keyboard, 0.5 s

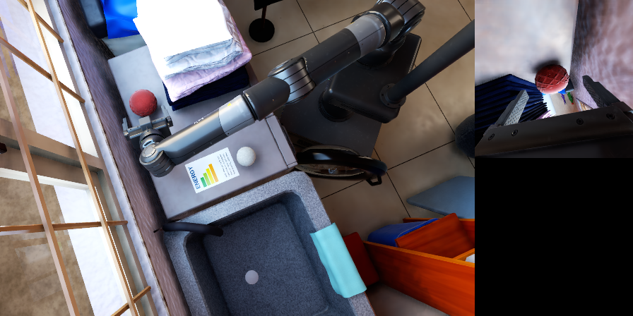R -288 902 302, -36 58 73, -92 -11 -37, 110. Camera 1815, 0 98 18, 100 0 0

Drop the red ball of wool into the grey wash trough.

> a16 f27 w39 e1 l1
